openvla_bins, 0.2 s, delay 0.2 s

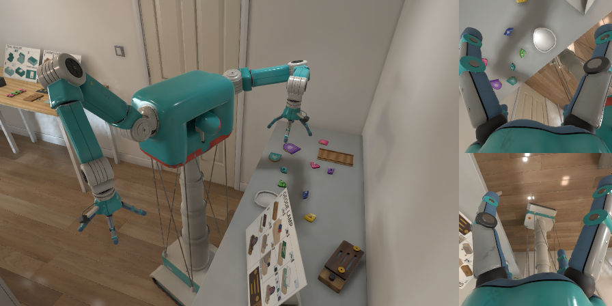R -368 224 941, -1 81 58, -35 -55 76, 126, tips 0 -73 123, 96 0 109, 0 72 123, -95 0 110. L 259 -91 1282, -2 82 58, -32 54 -78, 126, tips 0 93 110, 89 0 113, 0 -89 113, -89 0 113. Base. Camera 1058, 2 -82 -57

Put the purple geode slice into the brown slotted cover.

128 128 128 128 128 128 255 128 128 128 128 128 128 128 128 128 128 128 128 135 125 167 130 82 96 255 128 129 127 128 128 128 128 128 128 128 128 128 128 128 128
